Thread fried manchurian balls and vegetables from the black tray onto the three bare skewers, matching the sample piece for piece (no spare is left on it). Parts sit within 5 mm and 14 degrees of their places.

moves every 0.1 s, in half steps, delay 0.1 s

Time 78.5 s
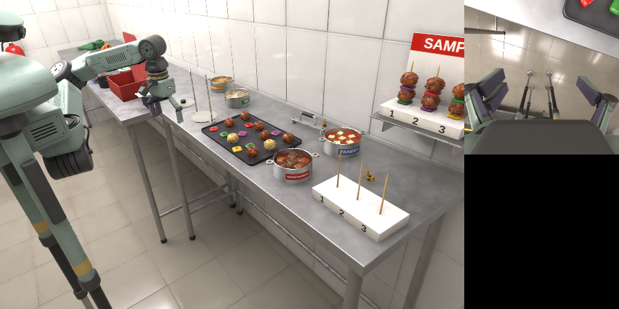C531 R434611503500600500576500435120e348571520

hold
R502492494
R507480486501502498500
R514460471504506495500
R522440457508508490500
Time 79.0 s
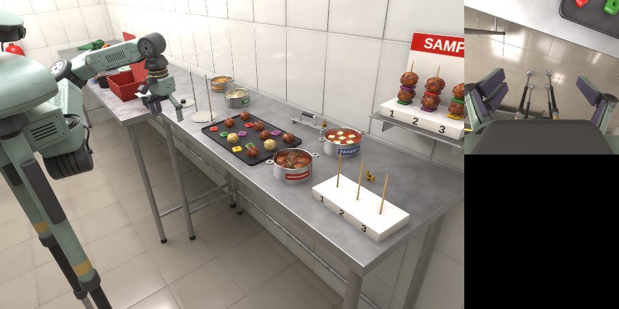C531 R435608501501600500576499435120e349570520

R528424444512512483500
R533422437517516476500
R535422432523518470500e512456477
R536424428527518467500e527470488
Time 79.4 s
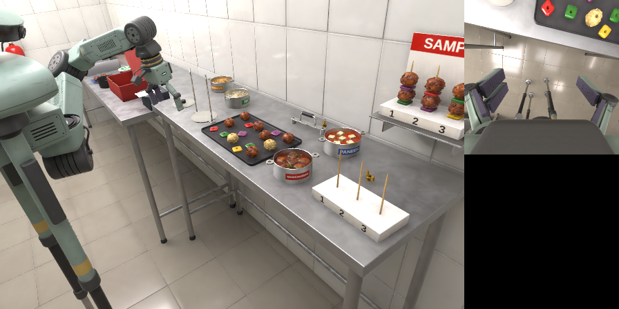C531 R441593489515598510569497428120e353563517

R537430424527516467500e544476494
R541436421526516469500e554470491
R544444418524514474500e569466486
R543450413521514478500e583466481
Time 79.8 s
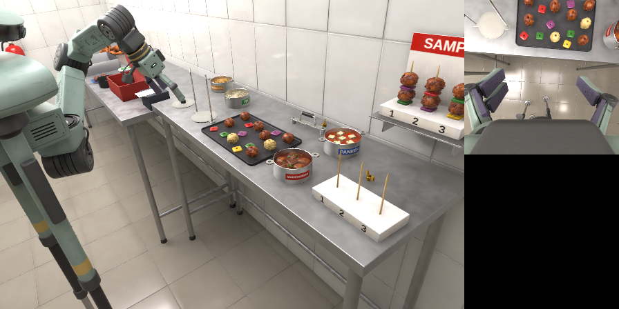C531 R449578473538589526559498420120e361556514

R543460415514510484500e605478484
R535470425507504492500e619492487
R531480437e620502485
R524488449e593504482
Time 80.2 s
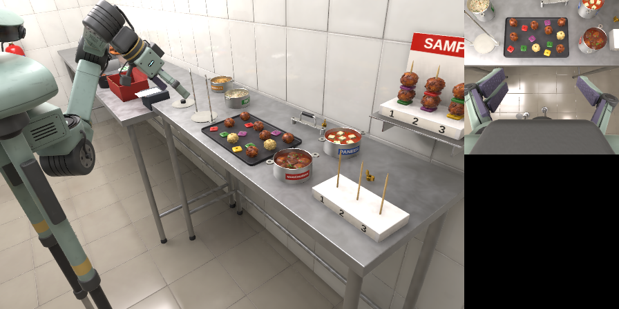C531 R457570456548582532555500416120e382551511

R518492462e570504482
R513496470e550502486
R511498481e531502490
R507500487e519502494
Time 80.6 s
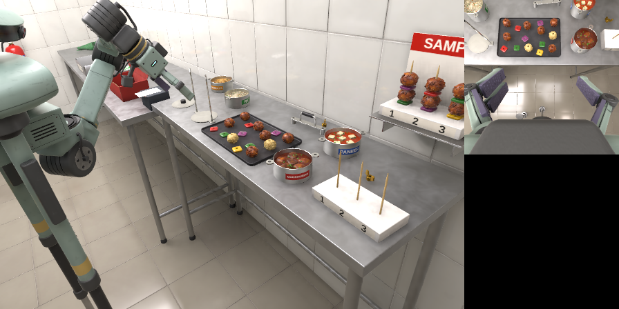C531 R461569449548582532555500416120e398551507

R505500493e511502498
hold
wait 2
B500499500
B500495500
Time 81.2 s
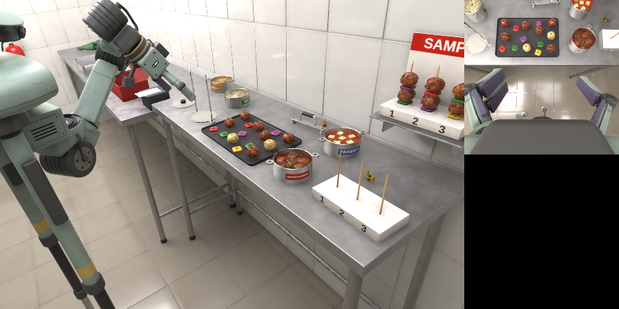C531 R462569447548582531555500416120e401551506

B501490500
R501500498 B501484500
B501479500
B502475500
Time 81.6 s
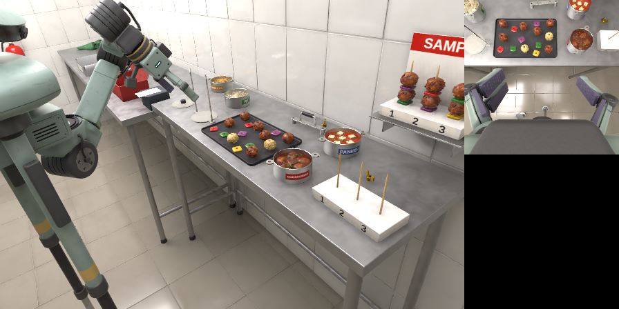C531 R465569445548582531555500416120e404551504

B502471500
B502467500
B502464500
B503461500
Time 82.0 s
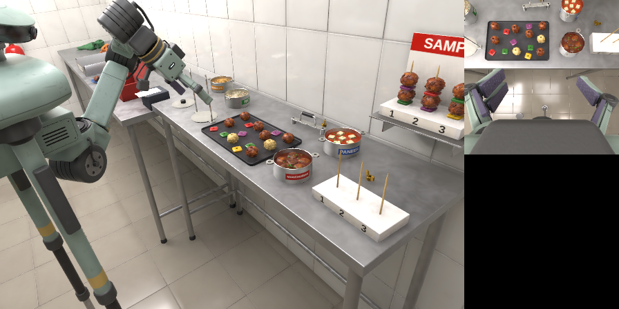C531 R474569438548582531555500416120e413551497

B503459500
B503456500
B503455500
B503454500
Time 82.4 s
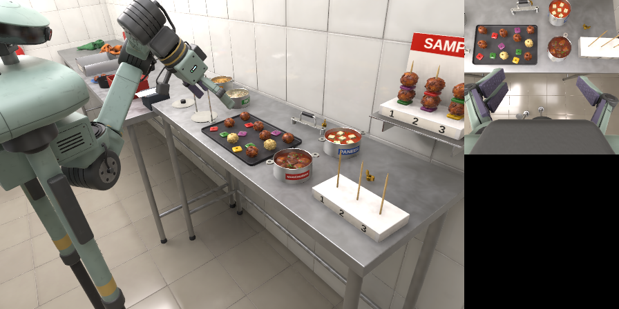C531 R488569428548582531555500416120e427551487

B503455500
B503457500
B502458500
B502460500
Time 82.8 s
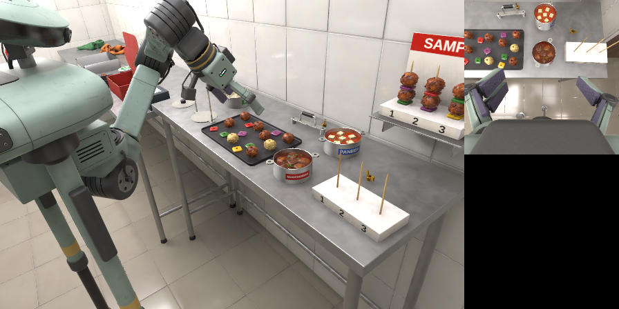C531 R503569417548582531555500416120e442551476

B502462500
B503465500
B502468500
B502472500
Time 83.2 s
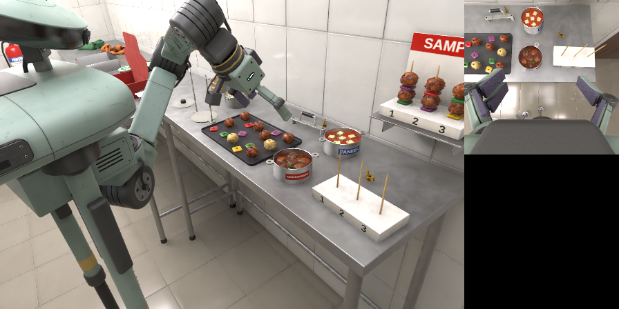C531 R516569407548582531555500416120e455551466

B501477500
B501482500
B501487500
B501491500
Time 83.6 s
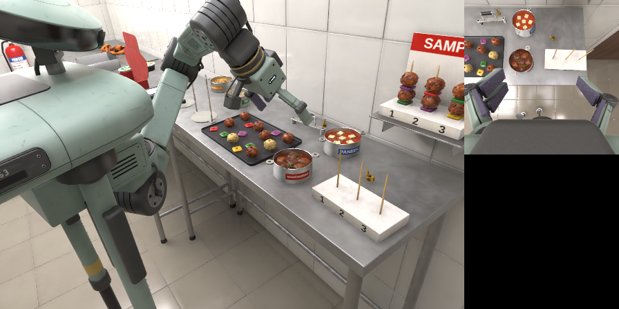C531 R524569401548582532555500416120e463551460

hold
hold
hold
hold
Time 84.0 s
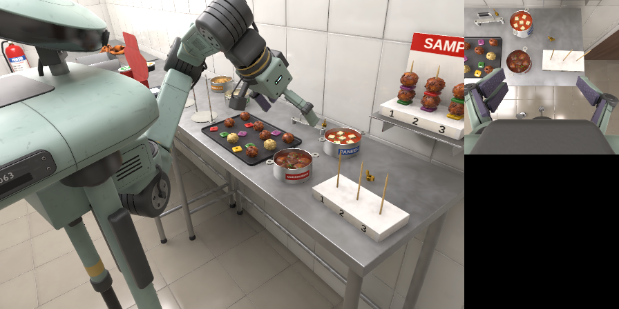C531 R526569400548582532555500416120e465551459

hold
R495508513495500509460
R491518531490500516460
R483532560486500521460
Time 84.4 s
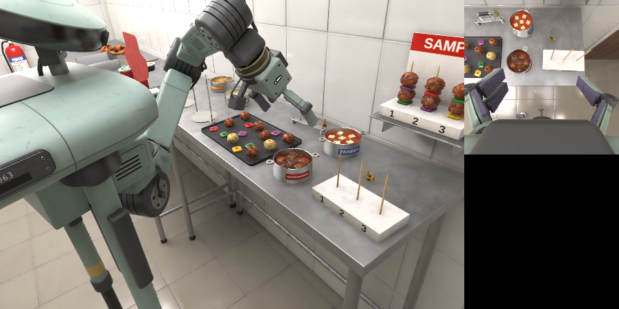C531 R525569401546583531555500416120e465552459

R478544581486502521460e443548552
R473552601488502521460e405540553
R468556608488502521460e399540545
R468558610488502521460e399542539
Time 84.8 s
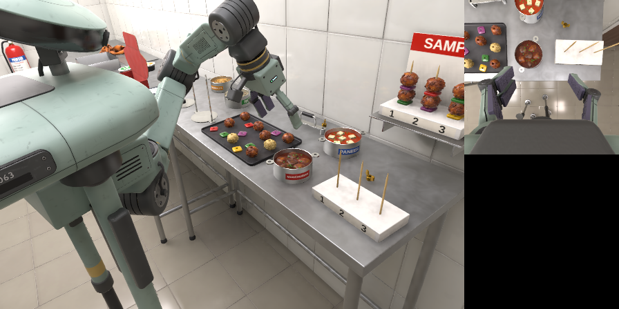C531 R521578416534592522554500416092e454561469

R470558610489502519460e404536526
R470556608489500519464e414532516
R470558610488500521500e420522506
R470558610488502521500e437524505
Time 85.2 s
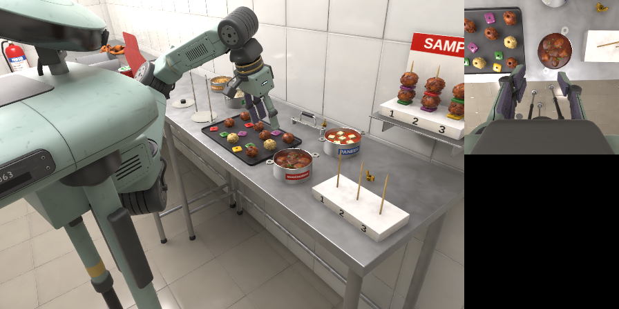C531 R514590439520597513552500415055e434570476

R469560612488502521500e443514499
R471560606489502519500e460516501
R473562601490502518500e470512500
R476562585493502513500e471508498
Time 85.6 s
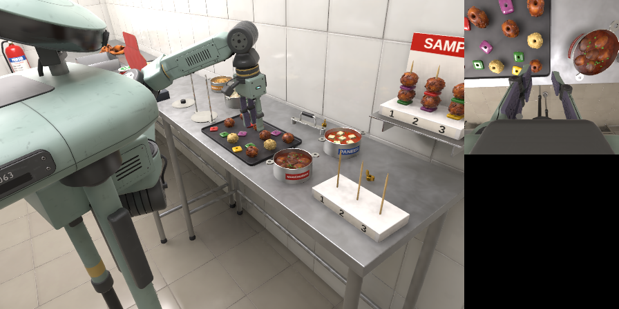C531 R508603462505600503551500414038e422574476

R482558564e475512500
R492546535
R497534514
R501520503
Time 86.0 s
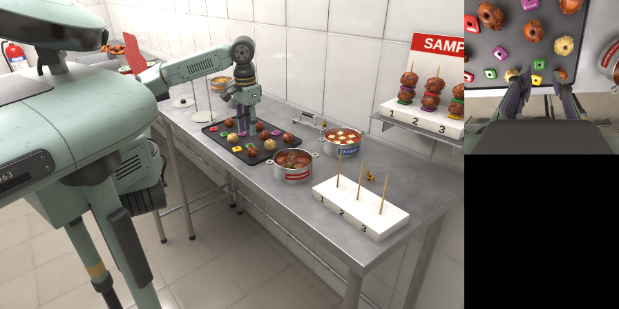C531 R504615476500600499550499414038e417577476

R500510500
R501502498
hold
hold
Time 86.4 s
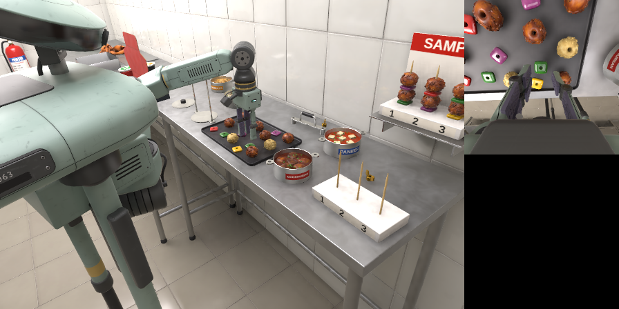C531 R504617476500600500550500414038e417579477

R501514503500498500500
R501530503500496500500
R501542503500496500500
R499540502
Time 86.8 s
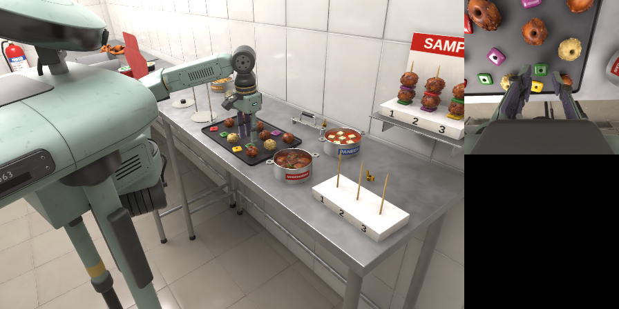C531 R504621477500600500552500415038e416580477

R500530500
R500522500
R500512500
R500504500500500500487
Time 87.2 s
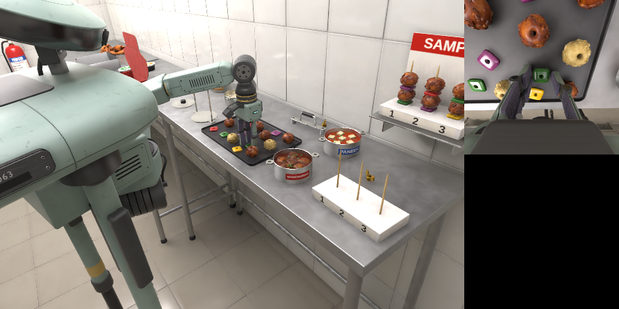C531 R504627477500600500552500415038e416584478

hold
hold
hold
hold
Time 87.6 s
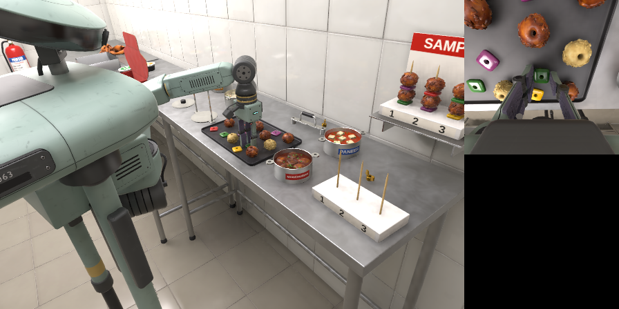C531 R504628477500600500552500415029e416584478

hold
R500498500
R500484500
R500462500
R500430500
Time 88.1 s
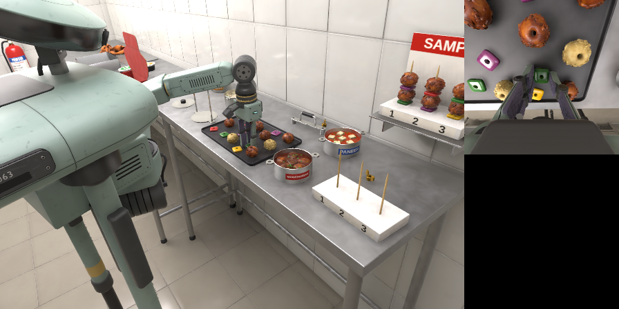C531 R504626477500600500552500415028e416583478

R501402498
R508382490
R516376478e533432478
R533392454e548430477
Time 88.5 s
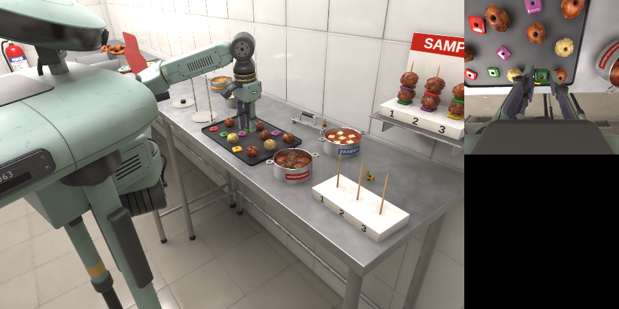C531 R505608476500600500552500415028e419574476

R552412429
R566440409
R574460399
R575476395
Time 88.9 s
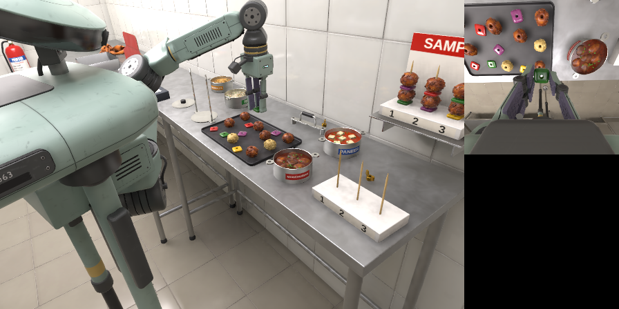C531 R515589463500600500552500415028e431561471

R578482392e599486484
R577484396e602492481
R580484393e612502476
R578486392500502500500e610496465
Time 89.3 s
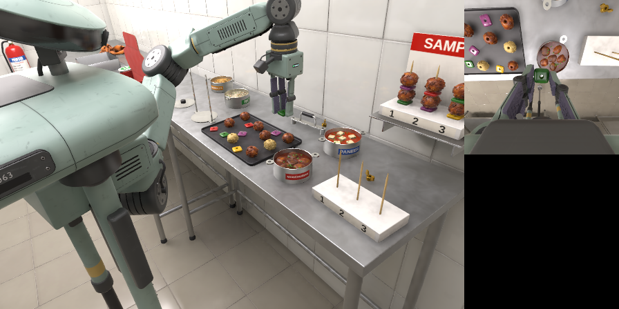C531 R531584441500600500552500415028e451557467

R575490395e601494455
R574494399e601504453
R567504405e593512454
R556518426499500497500
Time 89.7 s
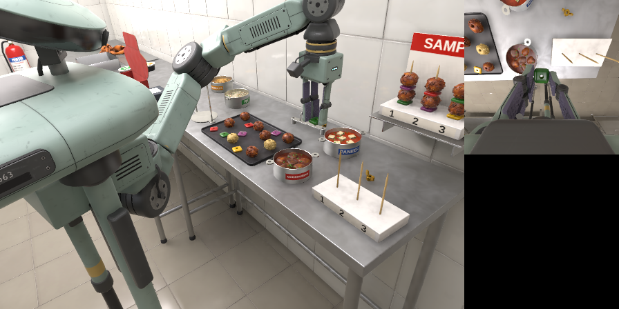C531 R547581419499600500552501414028e474556458

R539528448
R521534471
R508536488
R503528499
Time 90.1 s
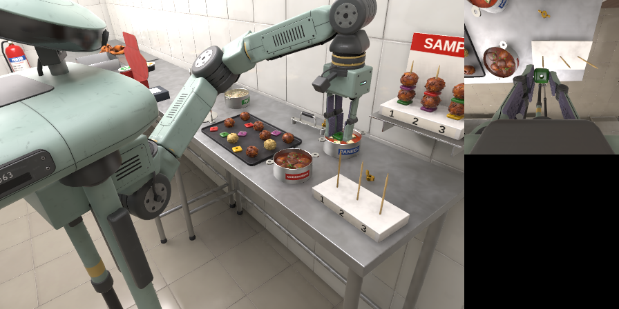C531 R555587407500600500552500414028e485558452

R501518503
R500508500
R500504500
hold
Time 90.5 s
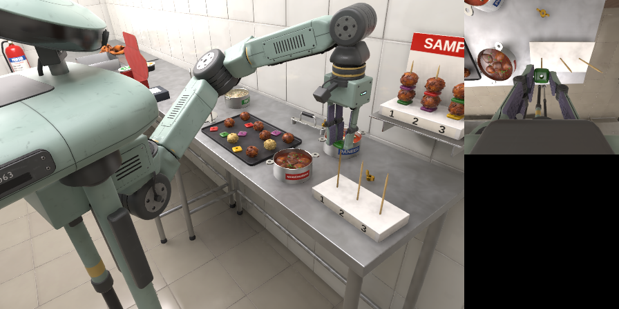C531 R556591407500600500552500414028e485560454

hold
hold
R501508498
R503516499
R503524499
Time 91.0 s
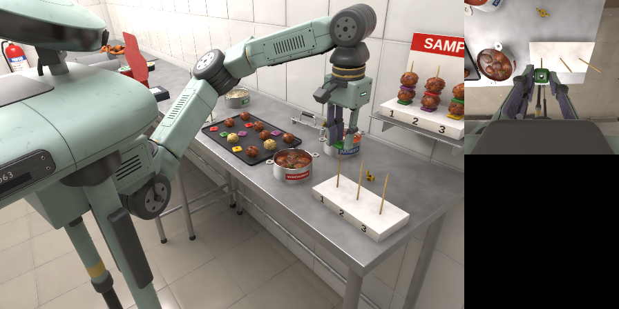C531 R556592406500600500552500414028e485560454

R500530500
R500550500
R502568501
R500580500
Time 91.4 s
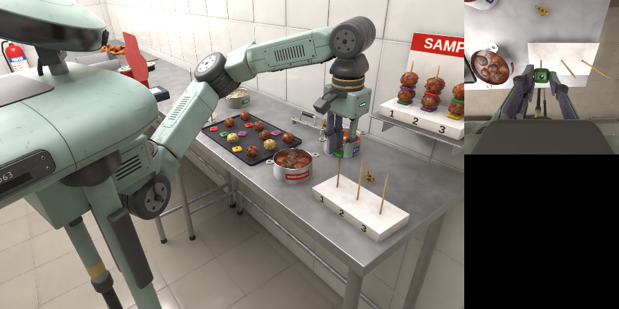C531 R556598406500600500552500414028e485563456

R500580500
R500568500
R500552500
R500534500
